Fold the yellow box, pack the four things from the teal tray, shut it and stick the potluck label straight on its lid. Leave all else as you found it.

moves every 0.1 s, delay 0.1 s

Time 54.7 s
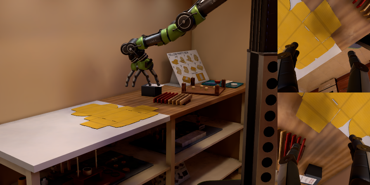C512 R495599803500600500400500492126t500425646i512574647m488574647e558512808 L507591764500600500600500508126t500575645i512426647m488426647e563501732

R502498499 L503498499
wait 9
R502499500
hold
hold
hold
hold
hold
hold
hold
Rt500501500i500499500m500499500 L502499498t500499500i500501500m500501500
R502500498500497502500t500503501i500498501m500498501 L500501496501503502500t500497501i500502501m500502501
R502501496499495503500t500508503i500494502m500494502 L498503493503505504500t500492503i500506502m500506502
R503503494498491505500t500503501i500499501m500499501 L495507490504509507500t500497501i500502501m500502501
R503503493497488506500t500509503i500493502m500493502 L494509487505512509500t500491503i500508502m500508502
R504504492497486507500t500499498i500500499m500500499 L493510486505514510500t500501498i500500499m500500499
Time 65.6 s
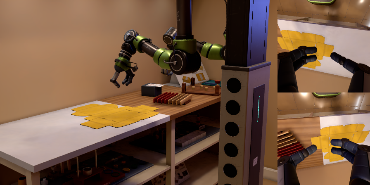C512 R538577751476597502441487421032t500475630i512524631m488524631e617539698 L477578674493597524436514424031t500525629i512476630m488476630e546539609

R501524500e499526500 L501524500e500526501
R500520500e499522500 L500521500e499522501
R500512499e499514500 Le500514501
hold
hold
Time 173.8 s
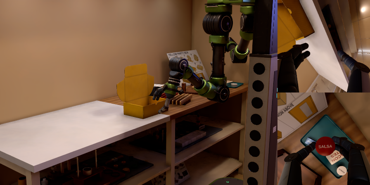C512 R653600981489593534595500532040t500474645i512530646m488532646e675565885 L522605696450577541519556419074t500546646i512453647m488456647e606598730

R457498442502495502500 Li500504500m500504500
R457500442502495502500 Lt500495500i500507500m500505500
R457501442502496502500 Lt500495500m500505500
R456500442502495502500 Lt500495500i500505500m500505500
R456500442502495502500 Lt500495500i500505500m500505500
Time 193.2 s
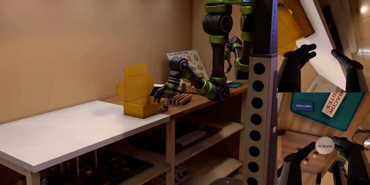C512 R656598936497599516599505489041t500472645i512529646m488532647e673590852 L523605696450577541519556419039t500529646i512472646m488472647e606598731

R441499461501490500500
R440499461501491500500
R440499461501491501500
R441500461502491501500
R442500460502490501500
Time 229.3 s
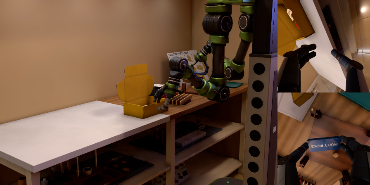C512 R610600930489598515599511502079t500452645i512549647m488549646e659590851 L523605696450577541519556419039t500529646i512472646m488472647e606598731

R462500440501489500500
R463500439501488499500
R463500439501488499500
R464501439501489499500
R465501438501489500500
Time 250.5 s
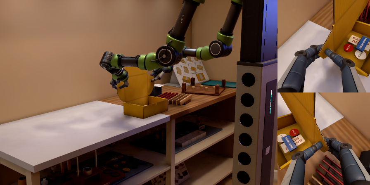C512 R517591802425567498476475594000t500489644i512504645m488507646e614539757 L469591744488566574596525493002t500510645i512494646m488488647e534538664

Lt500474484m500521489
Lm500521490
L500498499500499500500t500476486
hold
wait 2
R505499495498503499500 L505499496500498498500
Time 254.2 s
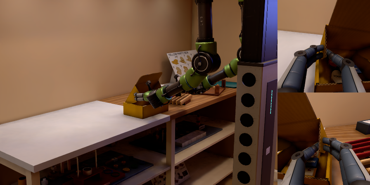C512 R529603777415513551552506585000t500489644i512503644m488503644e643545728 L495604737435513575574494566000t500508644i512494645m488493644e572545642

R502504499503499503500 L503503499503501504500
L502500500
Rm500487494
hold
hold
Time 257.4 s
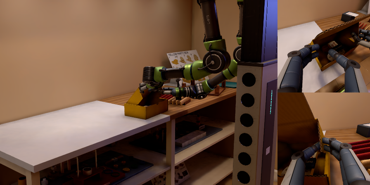C512 R529605777414505550550505586000t500490644i512503644m488504645e640545730 L507593729463550578593512535024t500521645i512480646m488480647e584542637

L498489486479502507500i500499500
L499487488479503509500
L500485490480504511500
L503483494482506513500t500501500i500499500m500499500
L506483498484508514500
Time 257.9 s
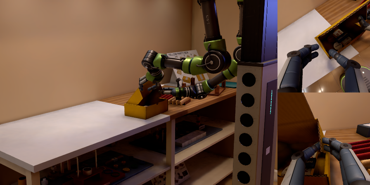C512 R529605777414505550550505586000t500490644i512503644m488504645e640545730 L506588723459568561591532525026t500522645i512479646m488479647e584542635

L509482503485510514500
L510482507486511515500
R500500499 L512482511487512515500
L513483514488512515500
L513484518489512516500
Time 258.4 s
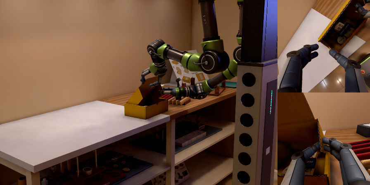C512 R529605777414505550550505586000t500490644i512503644m488504645e640545730 L509581724452572551584554503028t500523645i512478647m488478647e580543633

L513485521490512516500
L515486526490512517500
L518486531490512517500
Rm500487495 L522487538491512517500t500501500i500499500
L526490545492512517500
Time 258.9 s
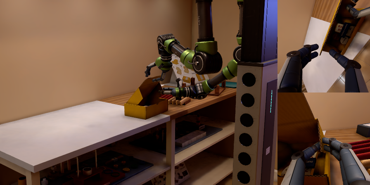C512 R529605777414505550550505586000t500490644i512503644m488504645e640545730 L515575734444567549567571479028t500523645i512478647m488478647e572544635

L528493547494512515500
L527496542495510513500
L520497530497507509500
L512498516
hold
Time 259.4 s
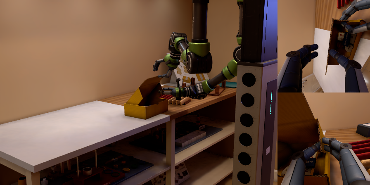C512 R529605777414505550550505586000t500490644i512503644m488505645e640545730 L525572752438559552546581463029t500524646i512477647m488478647e566545647

hold
hold
hold
hold
L498503500500499500500t500498499i500502499m500502499
L496507501500498500500t500494498i500505499m500505499
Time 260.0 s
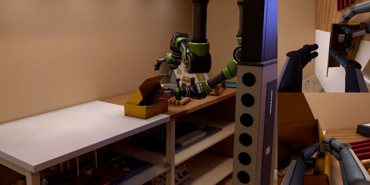C512 R529605777414505550550505586000t500490644i512503644m488505645e640545730 L526572753438559552545581462029t500524646i512477647m488478647e565545648

L494512503500496500500t500498500i500501500m500502500
L493515505500494500500t500493498i500505499m500506499
L493515505500494500500t500496499i500503499m500503499
L494512504500495500500t500495499i500504499m500504499
L496507502t500496499i500504499m500503499
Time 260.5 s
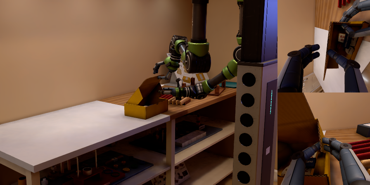C512 R529605777414505550550505586000t500490644i512503644m488505645e640545730 L524577755435559549547581465018t500518644i512482645m488483646e565545650

Lt500496499m500504499
Lt500495499i500504499m500504499
Rt500520489i500486493m500490496 Lt500495499i500504499m500504499
Rt500507497i500495498m500496499 Lt500494498i500504499m500504499
Rt500499500i500501500m500500501 Lt500494498i500505499m500505499
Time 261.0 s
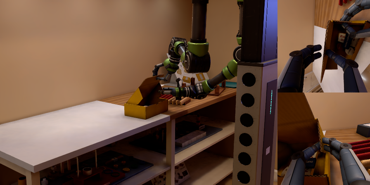C512 R529605777414505550550505586000t500490644i512503644m488505645e640545730 L523579756434559547548581466009t500513643i512487644m488488644e565545651

Rt500500499i500500499m500499500 Lt500493498i500505499m500505499
Rt500501500i500499500m500499500 Lt500493498i500505499m500504499
Rm500499499 Lt500493498i500504499m500505499
Rt500499500i500501500m500501499 Lt500493497i500505499m500506498
Lt500492497i500506498m500508497
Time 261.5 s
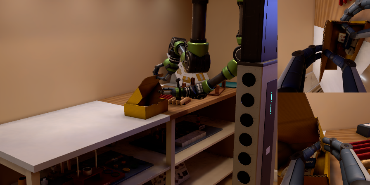C512 R529605777413505550550505586001t500488644i512505645m488506646e640545730 L523579756434559547548581466000t500508642i512491644m488492644e565545651

Rt500499499i500501499m500501499 Lt500491496i500507498m500509497
Rm500501499 Lt500490496i500508497
R502499499i500501500 Lt500490495m500510496
R505499496t500502500m500501500 Lt500489495i500509497m500511496
R510499494t500501500i500503500m500503500 Lt500488494i500510496m500511495
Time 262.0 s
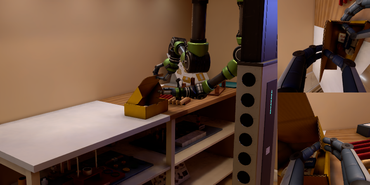C512 R530605777413505550550505586003t500487644i512506644m488508645e640545730 L523578756434559547548581466000t500508642i512492644m488492644e565545651

R516498490i500505501m500504501 Lt500487494i500511496m500512495
R521498487t500498501i500506501m500506501 Lt500486493i500511495m500513494
R524498485t500496501i500506501m500506501
R526497489500500500500t500493501i500508501m500507501 L501500498t500485492i500513494m500514493
R531494508498500495500t500495501 L505505496502500503500
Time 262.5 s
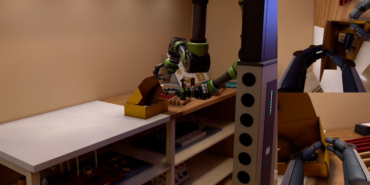C512 R537605772413505550550505586012t500485645i512513646m488514646e646544726 L523578756434559547548581466000t500507642i512493644m488493645e565545651

R535492529495500489500t500495501i500506501m500505501 L509511493505500506500t500483491i500514493m500515492
R530491543492500484500t500497500i500505500m500504500 L515520488508500511500
R519493545491500481500t500496500i500505500m500505500 L519526486510500513500t500482490i500515493m500516492
R498495540490500480500t500496500i500505500m500505500 L519532485509500513500
R479496535490500480500t500496500i500504500m500504500 L518534486508500511500t500481489i500516492m500518491
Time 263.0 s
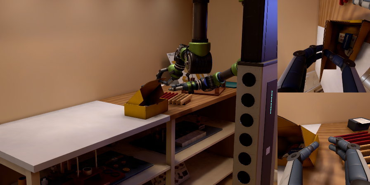C512 R548603785416525548550503587026t500478645i512521646m488521646e649543717 L527585752427546551537589473000t500507642i512493644m488493644e566545644

R466497530490500480500t500495500i500505500m500505500 L516536488507500509500
R462497528490500480500 L514537489506501508500
R461497527490500479500t500495500i500506500m500505500 L512538491506501507500
R461496527490500479500t500496500m500504500 L511538491505501507500
R461496526490500480500t500495500i500506500m500505500 L509539493505500506500
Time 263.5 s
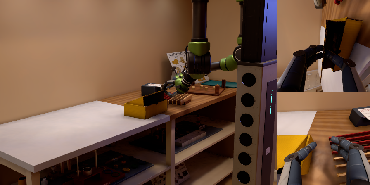C512 R534602797427555541550501587039t500471646i512528646m488527647e641545728 L534599748422530555525595482000t500507642i512493644m488493644e564544637

R461496525490500480500m500504500 L507538494504500506500
R460497524490500480500t500495500i500505500m500506500 L505533496504500504500
R460498519490500481500m500504500 L503525497502501503500
R460500506491500482500t500494500i500506500m500506500 L501509499
R460503491492500484500t500496500i500504500m500504500 L499494500500500499500
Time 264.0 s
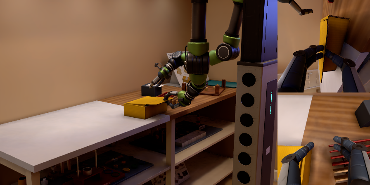C512 R518602807447578532550499587052t500465646i512534646m488534647e621543746 L536613746420521557517598488000t500508643i512493644m488493644e564545640

R459506473493499486500t500494500i500506500m500506500 L498478501499500498500t500479488
R459508461494499488500t500496500i500504500m500504500 L496469502498500497500
R459509453494500489500t500494500i500506500m500506500 L494464503497500496500
R459510451494500489500t500496500i500504500m500504500 L492463505497500496500
R459511451494500489500t500494500i500506500m500506500 L490464507497500496500
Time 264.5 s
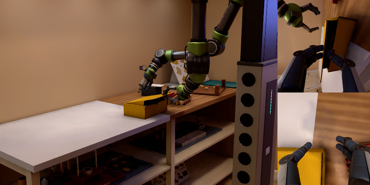C512 R500606794464590523549497587066t500458646i512541646m488541647e604537753 L534603747421525556521597485000t500507642i512493644m488493644e564544637

R460512452494499489500t500496500i500504500m500504500 L489465508498500496500
R466517457495499491500t500495500i500505500m500505500 L487466510498500496500
R474522465496500493500t500497500 L485468511498500497500
R489525475498500496500 L486472510498500497500
R501522484 L489478508498500498500
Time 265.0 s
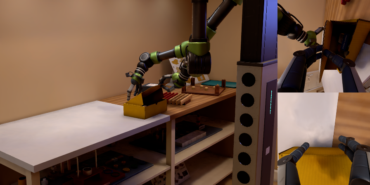C512 R486614776477596517548496587078t500452646i512547646m488547647e583526754 L529589751423532555526595481000t500507642i512493644m488493644e565544637

R509515490 L494486505
R510506493 Lt500481489i500517491
hold
hold
hold
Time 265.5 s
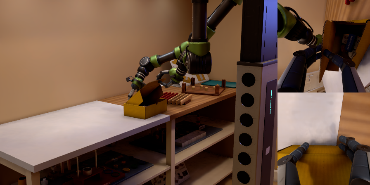C512 R488619773478596516548496587079t500451646i512548646m488547647e582526753 L527585753424535555528594480000t500507642i512493644m488493645e565545639

hold
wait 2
L500500500502499503500
L500501500505499507500
L500503501508499511500
R501499499500499500500 L499505501510500514500
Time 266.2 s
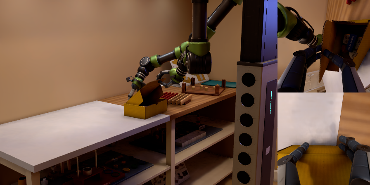C512 R488619773478596516548496587079t500451646i512548646m488547647e582526753 L526584753422531555525595482000t500506642i512492644m488493645e565545639

L498509502511500515500t500482490i500518490m500520489
L497512502511500516500
L495514503510500514500
L494513504508501511500t500484492i500520490
L494510503505501507500
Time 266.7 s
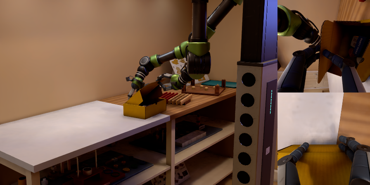C512 R487618773477596516548496588079t500451646i512548646m488547647e581525753 L526587753418506557505600496000t500504640i512491645m488491645e565545639

R504503498 Lt500487494i500522488m500523488
Lt500485492i500520491m500520491
hold
L496503502
Rt500501500 Lm500522489
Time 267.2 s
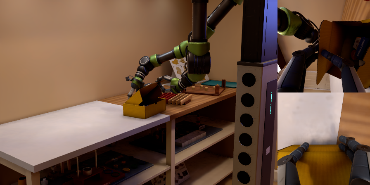C512 R487618773477596516548497588079t500451646i512548646m488548647e581525753 L526589754419498558498600501000t500502639i512489646m488489646e565545640

hold
L496504502501499502500t500488493i500522489
L495507502503499505500
R506503497 L493510503506499508500
R507503496 L492513504508500510500
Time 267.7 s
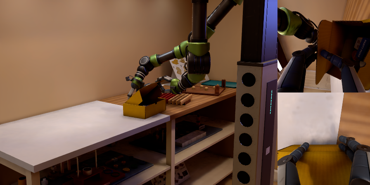C512 R487618773477596516548497588079t500451646i512548646m488548647e581525753 L525589754418495558496600503000t500500638i512488646m488489646e565545641

Rt500500499 L491513505508500511500
L491512505506500509500
L492509504503500506500
L494506503501500502500
hold
